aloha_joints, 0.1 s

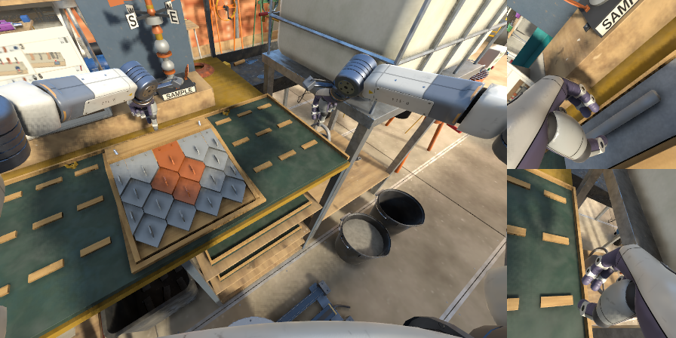R joints 95 46 -100 84 -113 57 -131, 690 -273 142, 0 0 -100, 100 -5 0, 20, tips 15 29 124, 24 64 125, 6 64 125, -10 40 66, -22 39 59. L joints 97 27 -115 55 -109 61 -116, 759 305 109, -6 10 -99, -88 -47 1, 34, tips 15 -22 124, 23 -71 125, 6 -71 125, -10 -40 66, -21 -40 59. Torso joints 730. Base. Camera 128 -6 558, 65 -5 -76, -8 -100 0
[1.686, 0.471, -2.006, 0.963, -1.904, 1.071, -2.019, 0.36, 0.015, -0.022, 0.124, 0.023, -0.071, 0.125, 0.006, -0.071, 0.125, -0.010, -0.040, 0.066, -0.021, -0.040, 0.059, 1.656, 0.811, -1.743, 1.459, -1.970, 0.993, -2.291, 0.20, 0.015, 0.029, 0.124, 0.024, 0.064, 0.125, 0.006, 0.064, 0.125, -0.010, 0.040, 0.066, -0.022, 0.039, 0.059, 0.730, 0.000, 0.000, 0.000]

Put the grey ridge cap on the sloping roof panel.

[1.613, 0.432, -2.006, 0.856, -1.912, 1.003, -2.040, 0.36, 0.015, -0.021, 0.124, 0.023, -0.071, 0.125, 0.006, -0.071, 0.125, -0.010, -0.040, 0.066, -0.022, -0.040, 0.059, 1.656, 0.812, -1.743, 1.460, -1.970, 0.993, -2.291, 0.21, 0.015, 0.029, 0.124, 0.024, 0.064, 0.125, 0.006, 0.064, 0.125, -0.010, 0.040, 0.065, -0.022, 0.039, 0.059, 0.730, 0.000, 0.000, 0.000]
